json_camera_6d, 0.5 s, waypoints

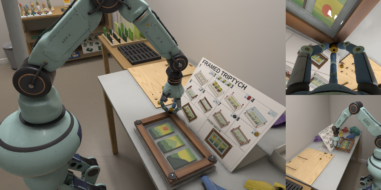R 135 65 929, 1 81 59, -48 -52 71, 28, tips 0 -22 146, 19 11 147, -19 11 147. Base. Camera 1478, -1 -81 -59
{"arm": {"position": [0.135, 0.065, 0.929], "rotation": [-0.878, 0.288, -0.381, -0.478, -0.517, 0.711], "gripper": 0.028, "thumb": [0.000, -0.022, 0.146], "index": [0.019, 0.011, 0.147], "middle": [-0.019, 0.011, 0.147]}, "base": [0.000, 0.000, 0.000]}

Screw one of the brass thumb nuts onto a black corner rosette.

{"arm": {"position": [0.136, 0.064, 0.930], "rotation": [-0.090, 0.590, -0.802, -0.996, -0.043, 0.081], "gripper": 0.028, "thumb": [0.000, -0.022, 0.146], "index": [0.019, 0.011, 0.147], "middle": [-0.019, 0.011, 0.147]}, "base": [0.000, 0.000, 0.000]}
